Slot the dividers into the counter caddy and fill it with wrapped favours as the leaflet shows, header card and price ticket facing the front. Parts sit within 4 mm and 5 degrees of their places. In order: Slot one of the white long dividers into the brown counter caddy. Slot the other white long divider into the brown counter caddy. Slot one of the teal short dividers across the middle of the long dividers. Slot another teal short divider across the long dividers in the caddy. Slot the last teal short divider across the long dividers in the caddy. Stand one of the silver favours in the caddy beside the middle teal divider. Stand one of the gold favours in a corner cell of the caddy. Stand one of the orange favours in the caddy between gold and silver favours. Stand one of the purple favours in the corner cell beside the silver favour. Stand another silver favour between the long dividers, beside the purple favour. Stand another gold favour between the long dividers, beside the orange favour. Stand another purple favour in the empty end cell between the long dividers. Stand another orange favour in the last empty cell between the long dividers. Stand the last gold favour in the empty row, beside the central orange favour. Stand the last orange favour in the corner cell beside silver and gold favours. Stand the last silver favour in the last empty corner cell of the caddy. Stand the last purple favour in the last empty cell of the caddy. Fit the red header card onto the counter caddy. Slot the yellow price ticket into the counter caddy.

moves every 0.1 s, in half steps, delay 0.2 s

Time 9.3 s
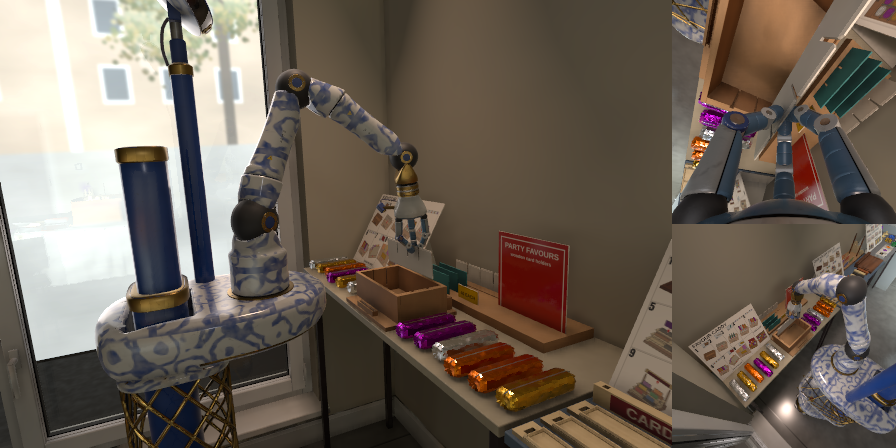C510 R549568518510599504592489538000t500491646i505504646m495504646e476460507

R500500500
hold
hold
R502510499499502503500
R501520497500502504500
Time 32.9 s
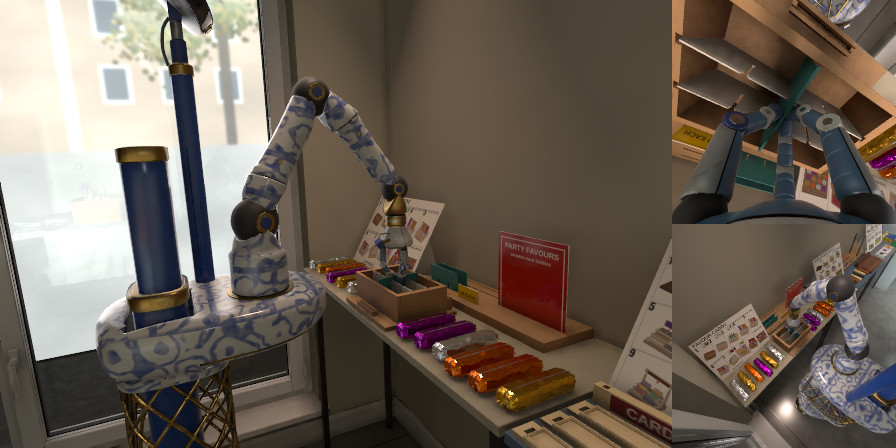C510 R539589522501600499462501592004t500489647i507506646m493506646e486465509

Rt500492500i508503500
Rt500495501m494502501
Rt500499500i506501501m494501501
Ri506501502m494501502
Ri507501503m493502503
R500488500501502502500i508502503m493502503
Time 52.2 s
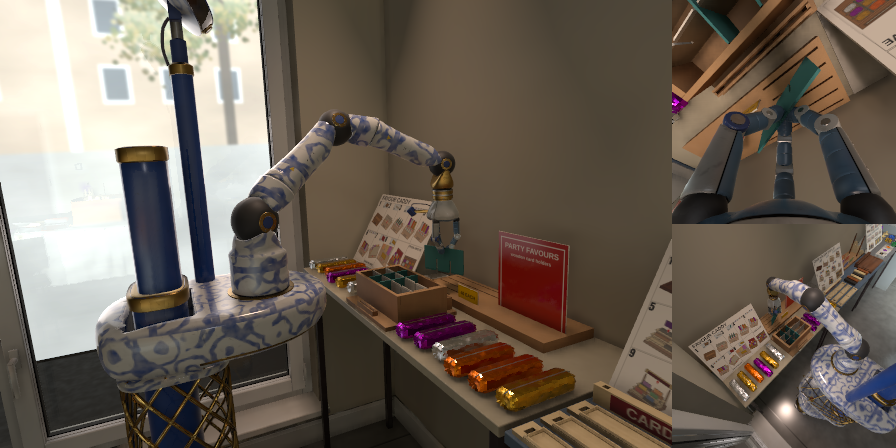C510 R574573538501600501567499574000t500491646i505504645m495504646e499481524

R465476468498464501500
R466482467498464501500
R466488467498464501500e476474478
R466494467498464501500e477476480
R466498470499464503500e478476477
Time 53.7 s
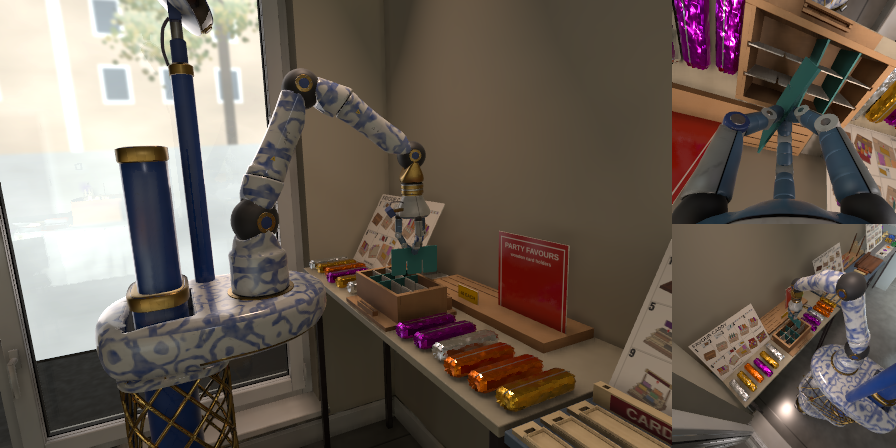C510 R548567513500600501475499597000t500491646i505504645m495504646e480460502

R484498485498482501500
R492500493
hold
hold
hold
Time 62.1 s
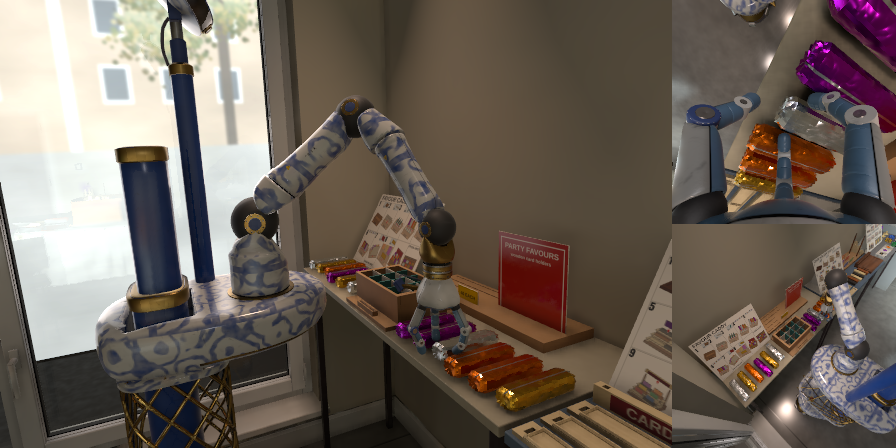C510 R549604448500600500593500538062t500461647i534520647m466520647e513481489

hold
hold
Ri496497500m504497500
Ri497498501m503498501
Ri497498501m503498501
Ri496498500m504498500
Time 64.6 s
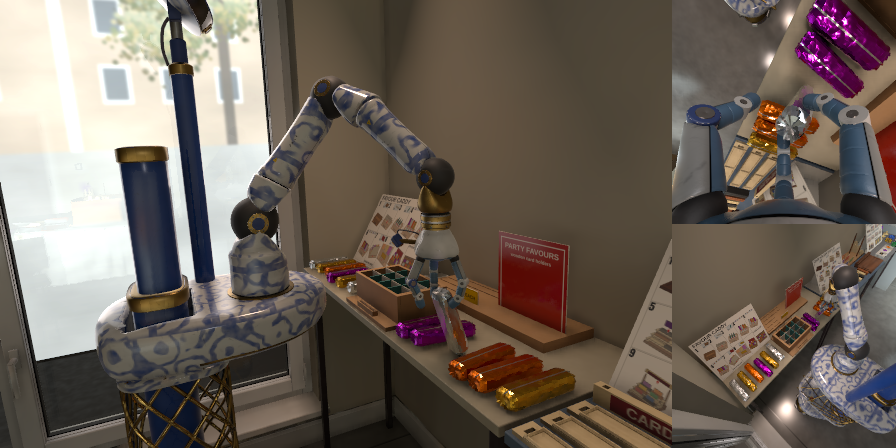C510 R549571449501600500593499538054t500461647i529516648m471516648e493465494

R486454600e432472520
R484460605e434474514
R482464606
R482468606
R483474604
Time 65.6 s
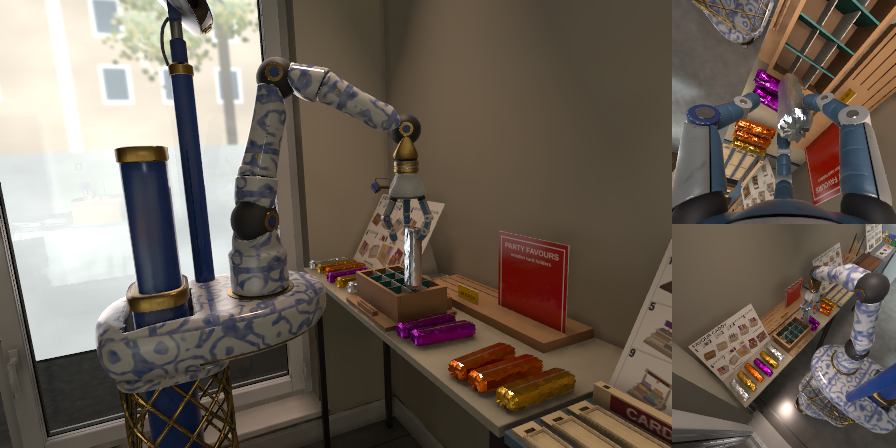C510 R542551498501600499593500537054t500461647i529516648m471516648e467455498

R487496593e491504527
R488496590e493506532
R488496581e494506529
R489496565
R493498537
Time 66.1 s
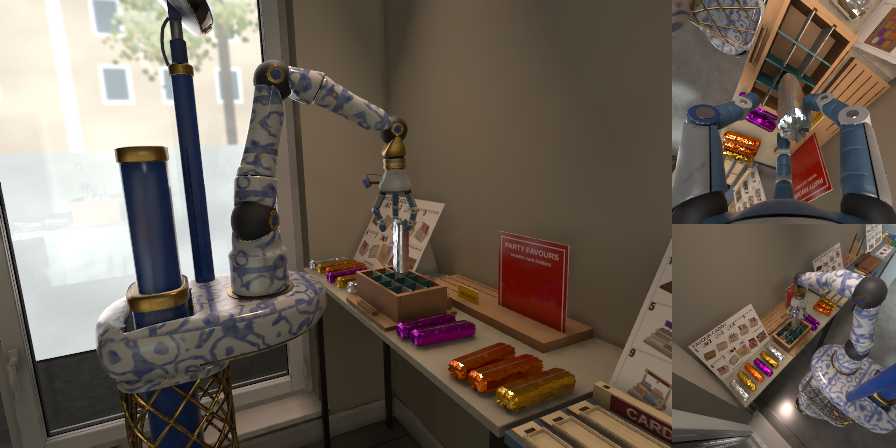C510 R538550522500600500593500538054t500461647i529516648m471516648e465456504

hold
hold
hold
hold
R512500503
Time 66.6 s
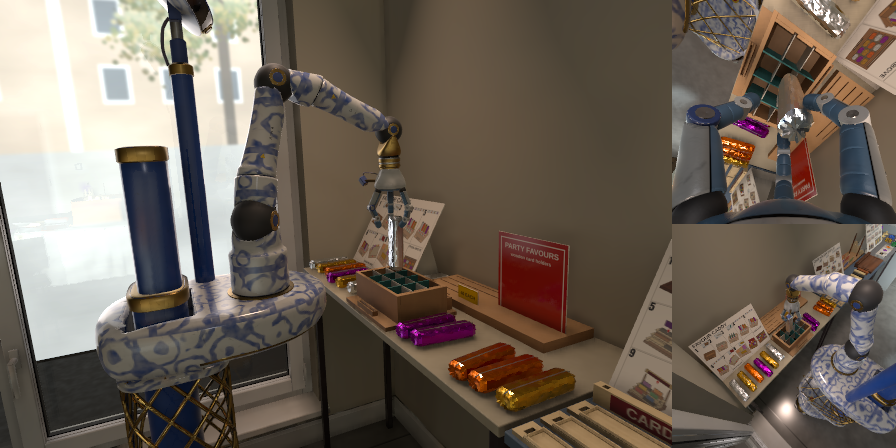C510 R537550528500600500593500538054t500461647i529516648m471516648e464457506

R524500508
R532502511
R529504510
R526508508502502499500
R521516507
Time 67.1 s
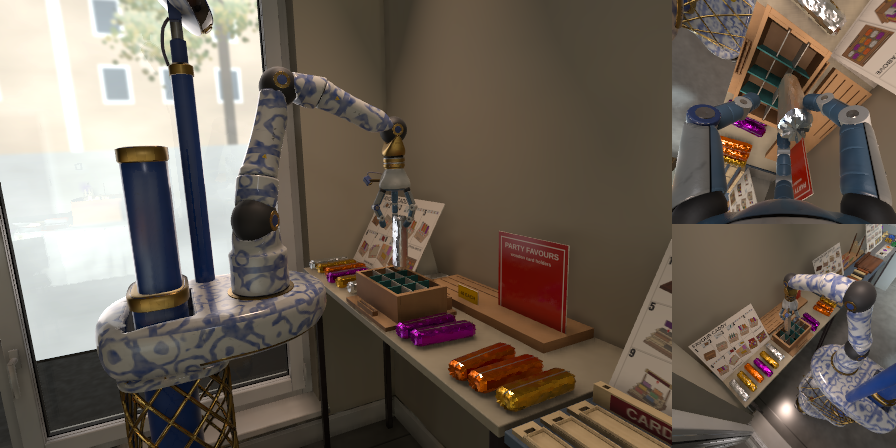C510 R542550530500600500593500538054t500461647i529516648m471516648e468459511

R513524505
R504534500
R496546497503500496500
R492556497503500492500
R492558497502500490500
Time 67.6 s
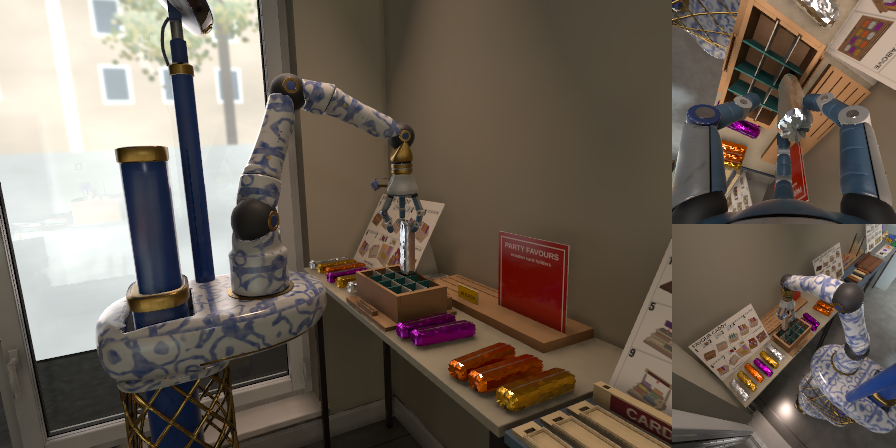C510 R545557531500600501593499537054t500461647i529516648m471516648e472462515

R492556497503500492500
R495550498
R499538498
R500522500
hold
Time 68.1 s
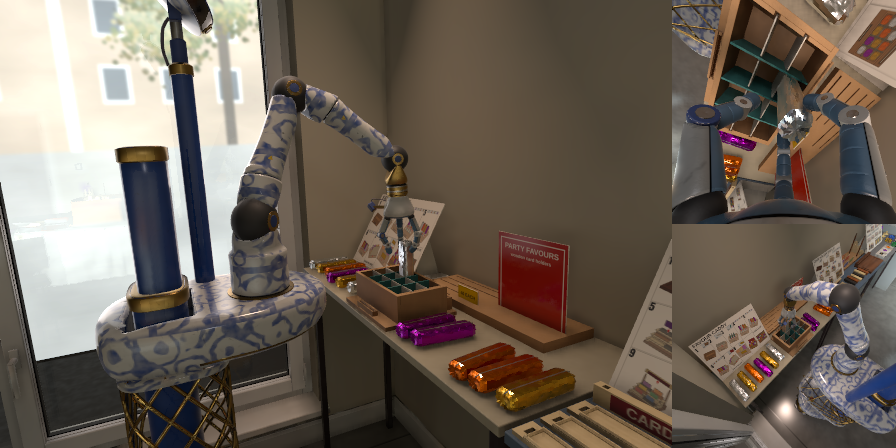C510 R544571531506600503593494536054t500461647i529516648m471516648e474464518

hold
hold
hold
hold
R497498499i498500500m502500500
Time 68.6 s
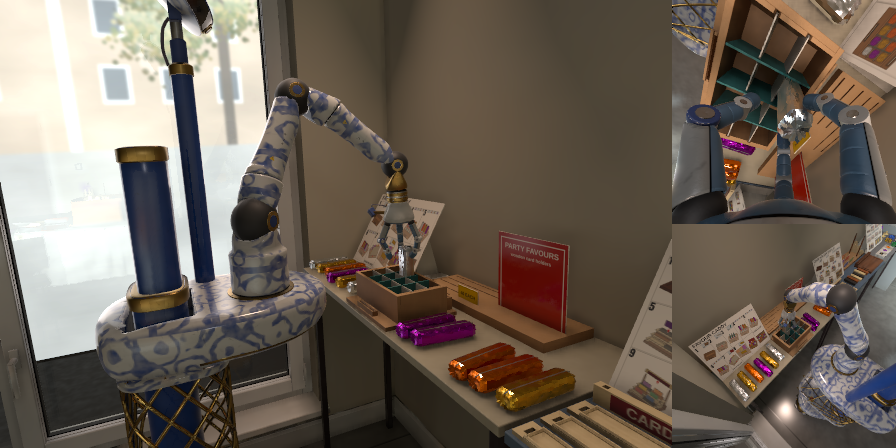C510 R544573531506600503593494537054t500461647i529516648m471516648e474464518

Ri499500500m501500500
R496500497t500499500i501501500m499500500
R496496497t500498500i502501500m499501500e493500503
R497476499t500497500m498501500
R498454496t500496500i502501500m497502500
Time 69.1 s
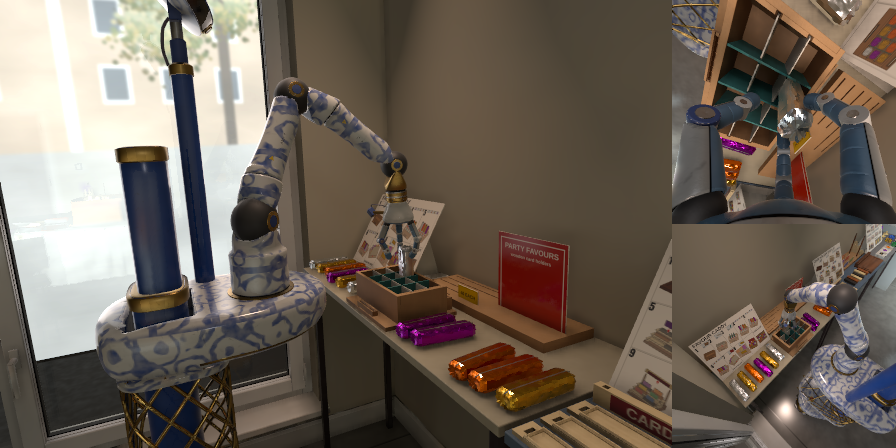C510 R543573530506600503593493536057t500460647i531517648m470517648e474464518

R504452471t500498500i503502499m497502499
R510466442500498500500t500501500i503503499m496503499
R516488414498498501500t500503500i502502499m498502499
R519506397499498503500
R520520390499498503500
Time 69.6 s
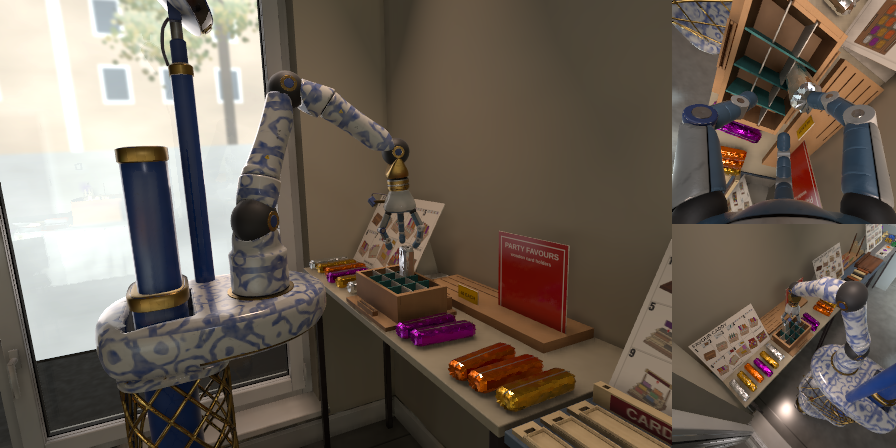C510 R545564520506600503593493537064t500459647i534519647m466520647e472460510

R520526390498498501500
R519528393498498501500i499500500e542512491
R519528391498498501500
R519528391498498501500
R520528390498498501500
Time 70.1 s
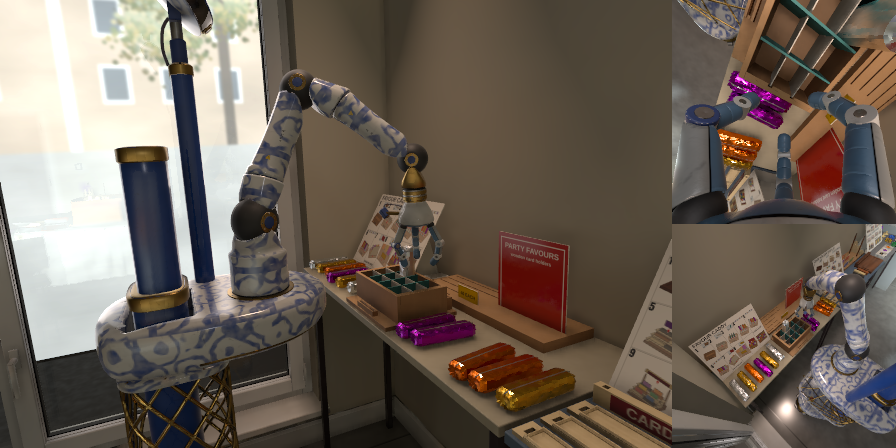C510 R550570491504600503592495539063t500460647i534520647m466520647e482462505

R521528392498498501500
R521528392498496501500
R519528391
R519528391498498501500e559534461
R519528393e558538459
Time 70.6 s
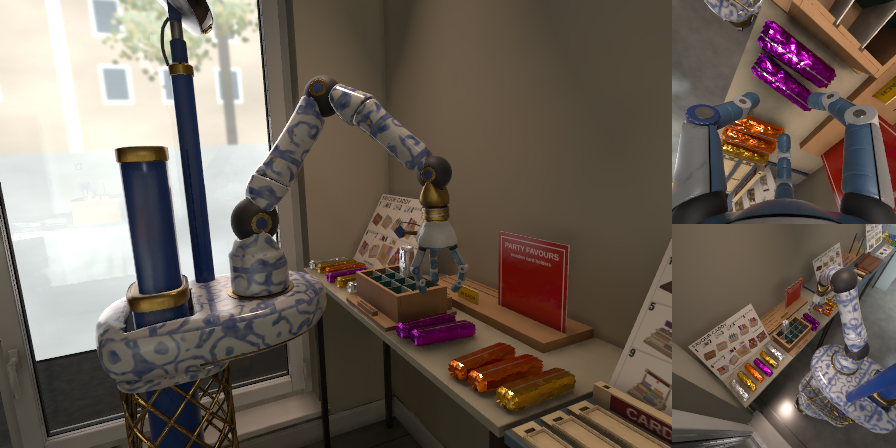C510 R555578463503600503591497542063t500460647i534520647m466520647e497468496

R521528392497498499500e554538452
R519528388497498499500e550540443
R520528390497498499500e546544440
R519528393498498501500
R519528393498498501500
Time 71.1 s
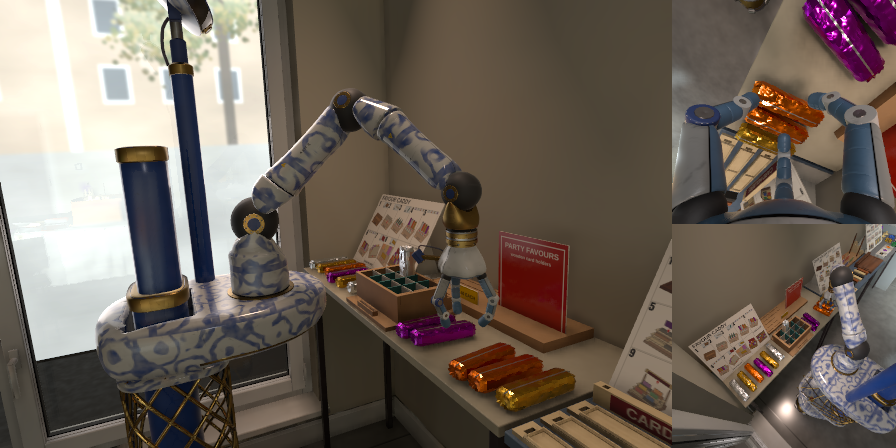C510 R561586434502600502590498544063t500460647i534520647m466520647e512479482

R520528390497498499500
R520528395497498499500
R515530417
R511532444
R507520472
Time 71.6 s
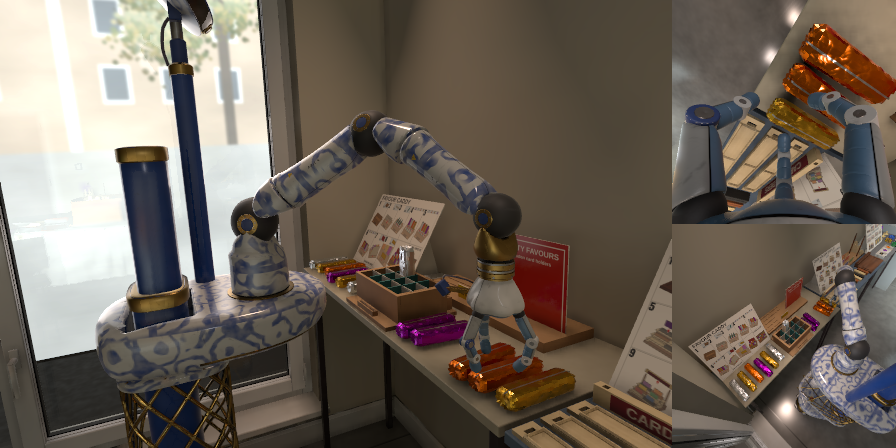C510 R565593407500600501589500545063t500460647i534520647m466520647e520494464

R503506492499498498500
hold
hold
hold
R505516502
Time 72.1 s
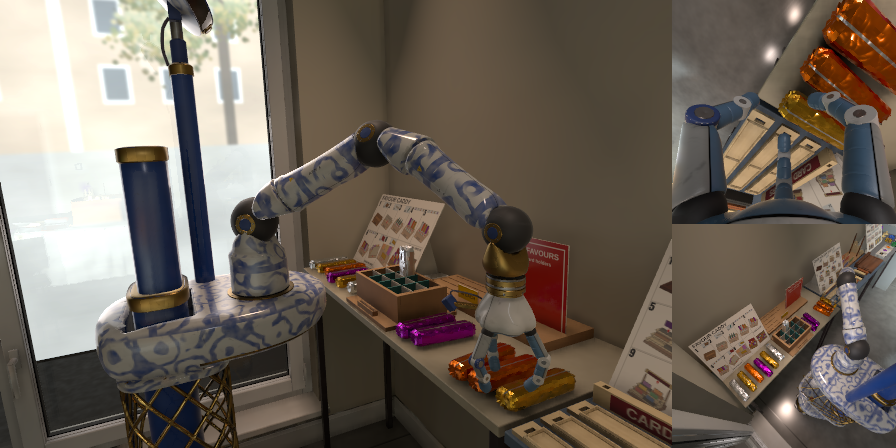C510 R566596404501600501589499546063t500460647i534520647m466520647e521497461

R508530503
R506536499498502501500e514526502
R505530496
R505528493
R504524489
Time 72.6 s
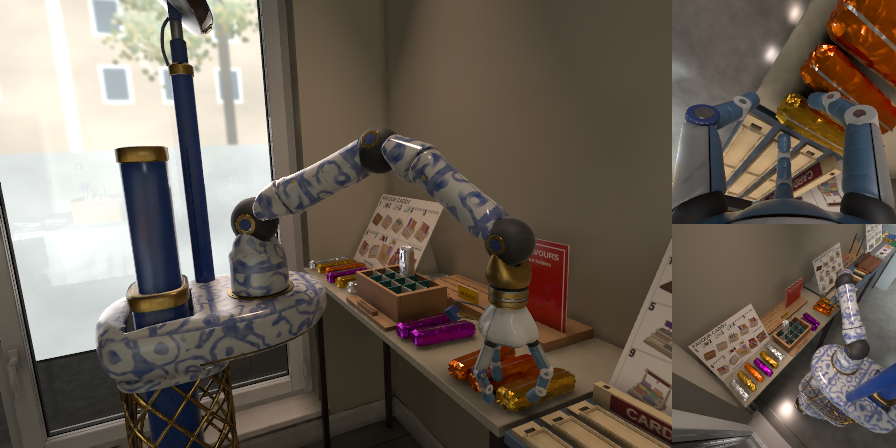C510 R567602404500600500589500545063t500460647i534520647m466520647e523501460

R501514493
hold
hold
hold
Ri501500500m505497500
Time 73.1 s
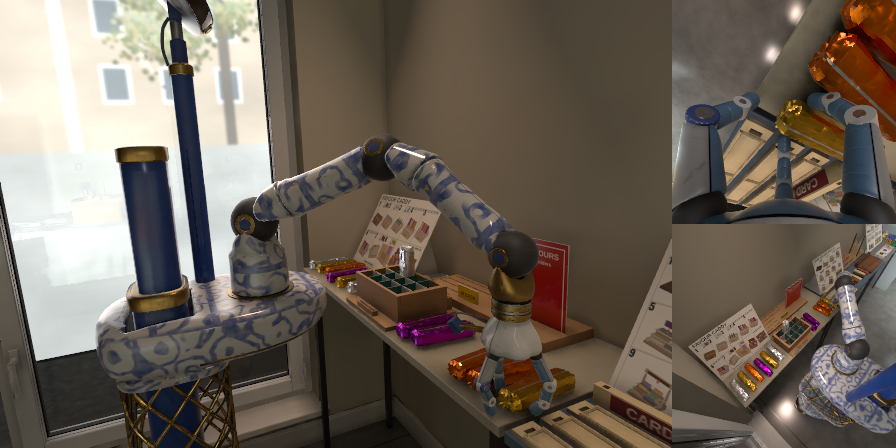C510 R568606402500600500589500545063t500460647i533520647m466520647e524504459

Ri497498501m504498501
Ri498498501
Ri497498501m504498500
Ri496497500m505497500
Ri495497499m505497499
Ri494497499m505497499
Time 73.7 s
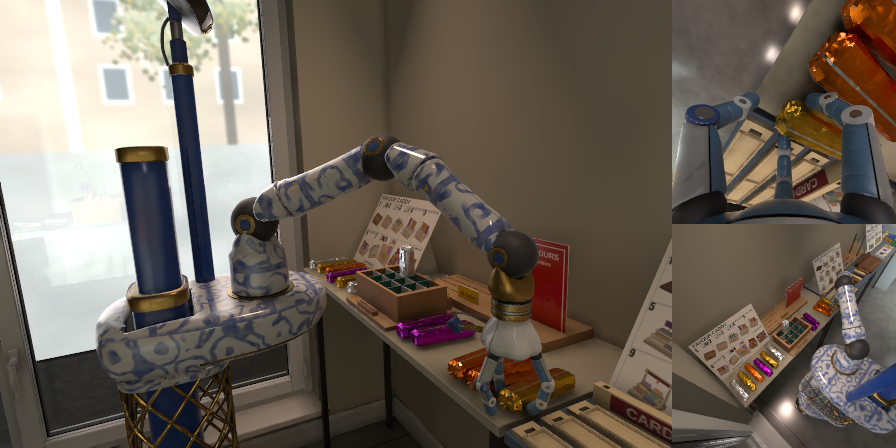C510 R568606402500600500589500545057t500460647i531518648m471517648e524504459

Ri493498499m506497499
Ri494499499
hold
Rm506499499
hold
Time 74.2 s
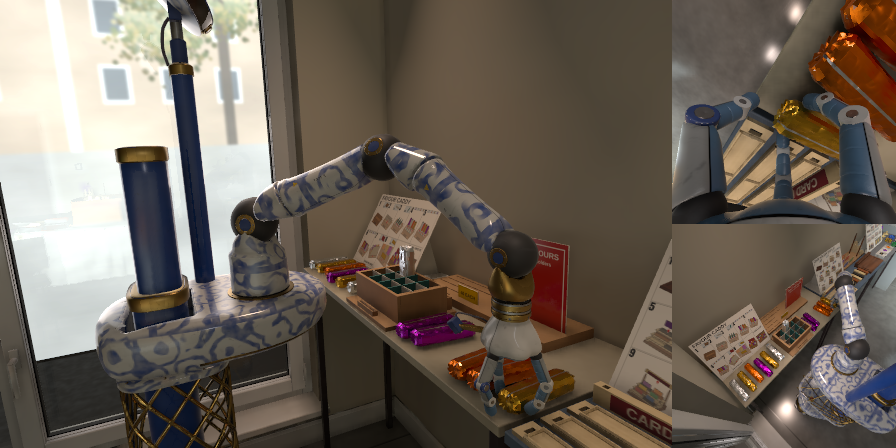C510 R568606402500600500589500545054t500460647i530516648m472515648e524504459

R500496500
R500478500
R500456500
R500426500
R500406500
R500394500
R500392500e478458515
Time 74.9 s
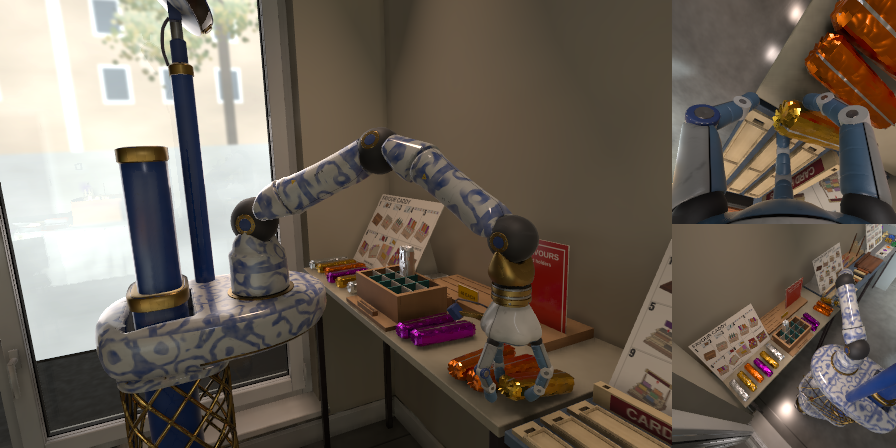C510 R568594402501600500589500545054t500460647i530516648m472515648e521496461

R498392505e479462517
R497400517
R490422545500502500500
R485448570
R484470586501502502500
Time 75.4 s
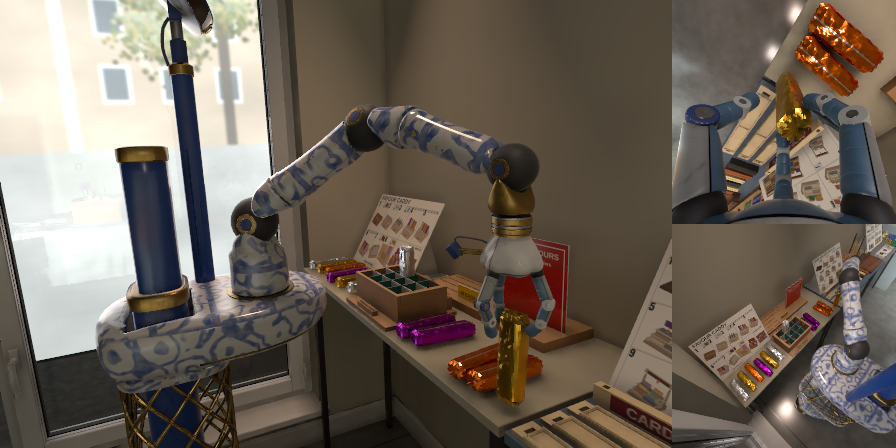C510 R567567404501600500589499545054t500460647i530516648m472515648e514484467

R483482588
R483488588501502502500
R482488591e465466557
R481488589501502502500e463468556
R481488589e459470549
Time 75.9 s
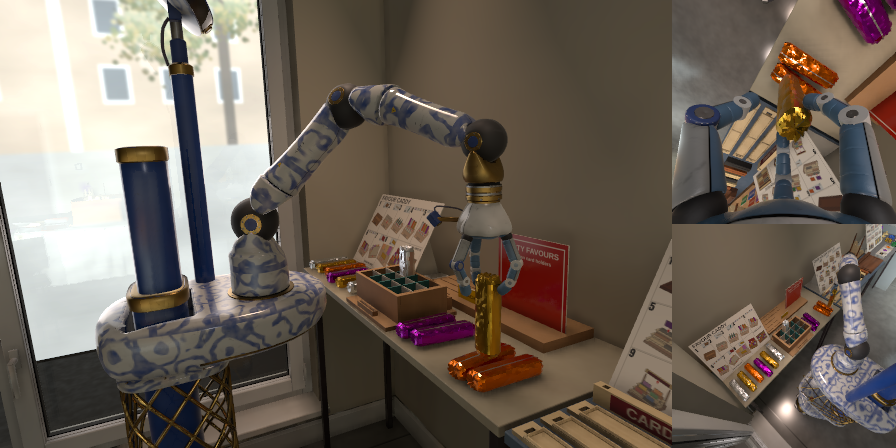C510 R563561427501600499590499543054t500460647i530516648m472515648e505473482

R483486588501504502500e456470543
R484486590e454472538
R483486588e454474533
R481488589503502501500e452478530
R481486589e453480527
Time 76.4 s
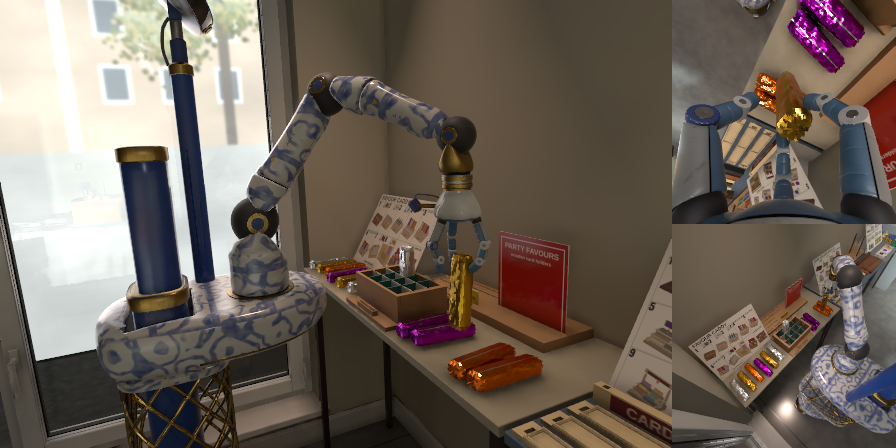C510 R558557450501600499591500541054t500460647i530516648m472515648e493465493

R481486589501502502500
R483486588501502502500
R483488588
R483488588500502500500
R483486588500502500500
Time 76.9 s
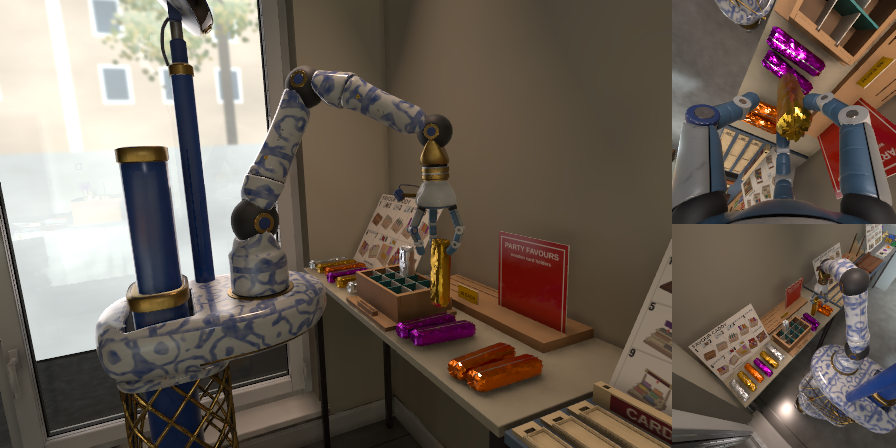C510 R553554474501600500592500540054t500460647i530516648m472515648e481460499

R481486589
R481486585503502501500
R486488576
R488492562501502502500
R493494537
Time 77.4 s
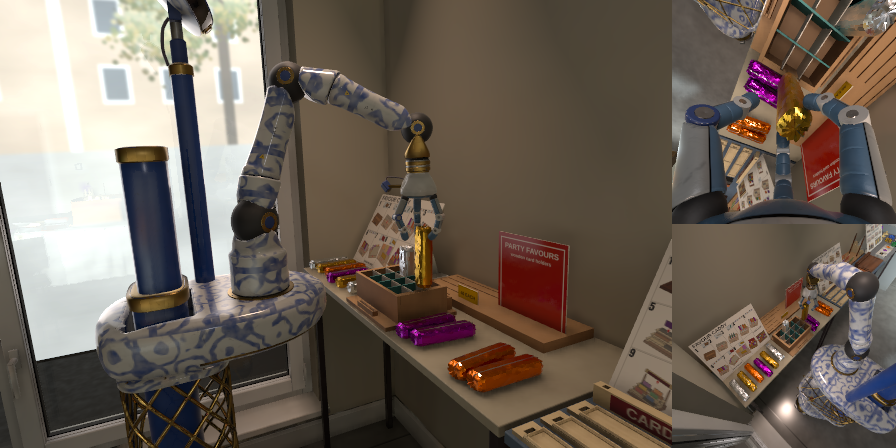C510 R548551496501600500593499538054t500460647i530516648m472515648e472457500

hold
hold
hold
hold
R512500503
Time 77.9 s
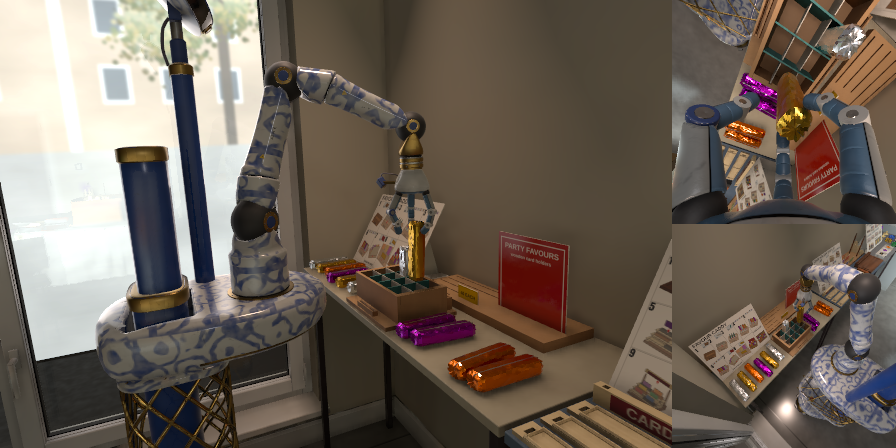C510 R547550503500600500593500537054t500460647i530516648m472515648e471457501

R526502508
R532504511
R531502509502500499500
R529506508e525514524
R526514508
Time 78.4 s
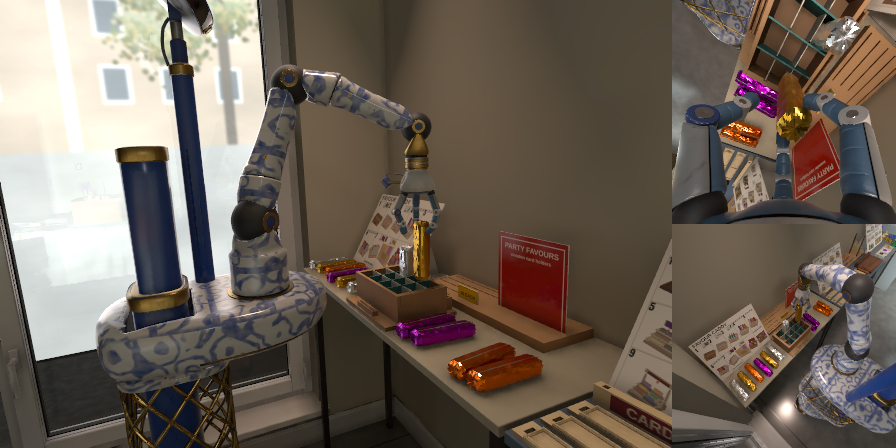C510 R552550505500600500593500537054t500460647i530516648m472515648e476460505

R516524506
R505532502
R496544497502500495500
R492556497505500491500
R489560496506500488500
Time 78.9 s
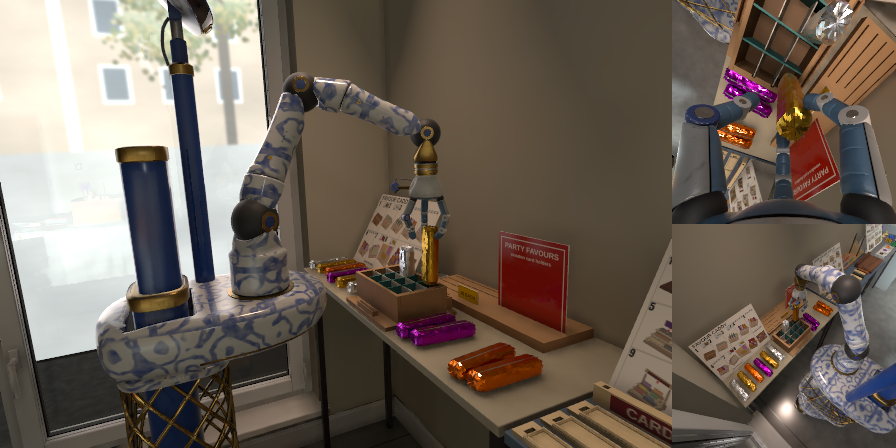C510 R557556506500600501593499537054t500460647i530516648m472515648e481463509

R489558496504500489500
R493550499503500492500
R497540499
R499524498
hold
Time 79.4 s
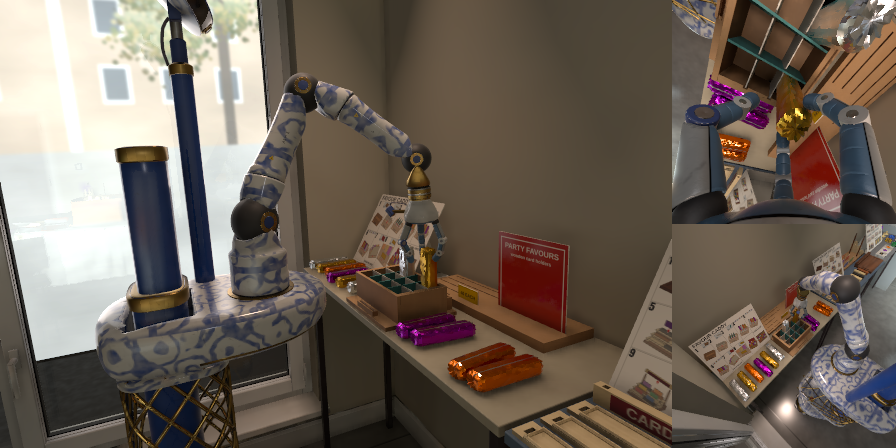C510 R555571505508600504592491537054t500460647i530516648m472515648e483463509

hold
hold
R499498503
hold
hold
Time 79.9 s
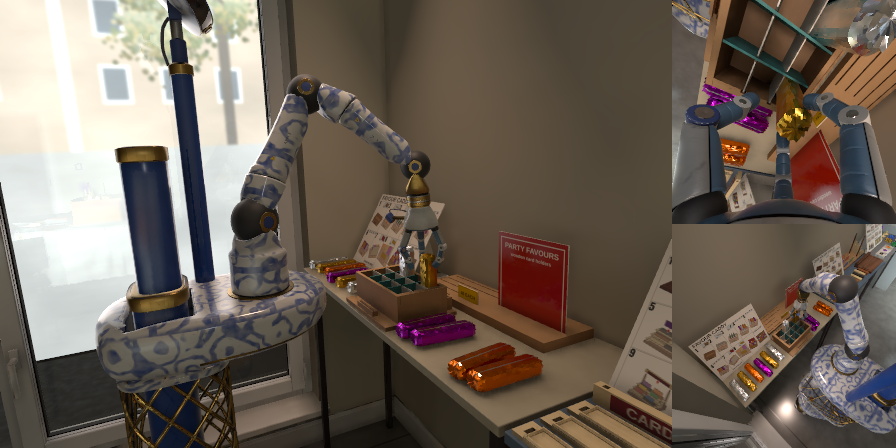C510 R555573505508600504592491537054t500460647i530516648m472515648e483464509

R500500500
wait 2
Ri496499499m504499499
R497500499i499500500m501500500
R496500500t500499500i501500500m499500500
R496494500t500498500i501501500m499501500
R497474499t500497500i502501500m498501500
R499456494t500497500i502502500m498502500
